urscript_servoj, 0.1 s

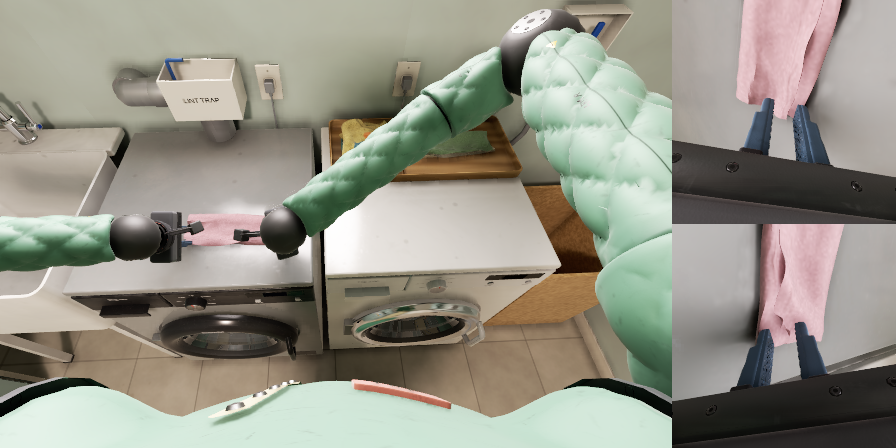R joints 86 10 -124 119 -148 68 20, 555 146 39, 48 21 -85, 80 30 53, 24. L joints 76 76 -119 132 19 -55 -4, 549 380 38, 53 0 -85, -85 -1 -53, 21. Torso joints 826. Base. Head 0 56. Camera 134 6 723, 55 0 -83, 0 -100 0
servoj([1.4995, 0.1754, -2.1719, 2.0783, -2.5779, 1.1893, 0.3563]) # right
rq_move(200) # right
servoj([1.3277, 1.3208, -2.0793, 2.3056, 0.3266, -0.9524, -0.0619]) # left
rq_move(205) # left
set_torso([0.826])
set_base([0.000, 0.000, 0.0000])
set_head([0.0012, 0.9769])

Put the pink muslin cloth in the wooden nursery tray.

servoj([1.4962, 0.1674, -2.1351, 2.0675, -2.4726, 1.2396, 0.4000]) # right
rq_move(191) # right
servoj([1.3637, 1.3190, -2.0827, 2.3090, 0.4397, -0.9725, -0.1281]) # left
rq_move(189) # left
set_torso([0.825])
